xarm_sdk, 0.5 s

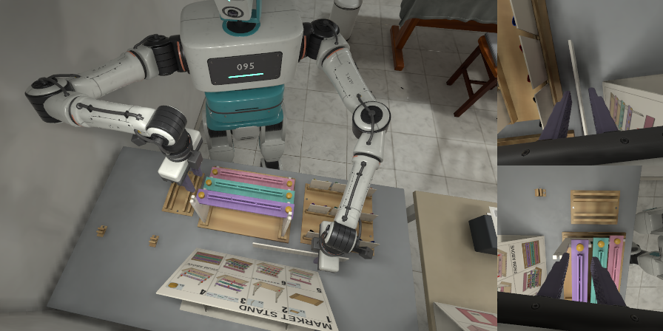R 402 -181 1071, -1 -1 -100, -90 43 0, 40. L 614 172 847, 0 1 -100, 96 -29 0, 32. Base. Camera 723 -49 1730, -47 4 -88, 12 99 -2
right.set_servo_cartesian([402.2, -181.2, 1071.2, 179.8, -0.7, -115.2])
right.set_gripper_position(266)
left.set_servo_cartesian([614.1, 172.1, 847.4, 179.9, -0.6, 73.2])
left.set_gripper_position(211)
base.move(0.0, 0.0, 0.0)

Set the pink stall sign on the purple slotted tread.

right.set_servo_cartesian([402.4, -181.0, 1070.9, 179.8, -0.7, -115.2])
left.set_servo_cartesian([614.1, 171.8, 847.6, 179.9, -0.6, 73.2])
left.set_gripper_position(0)
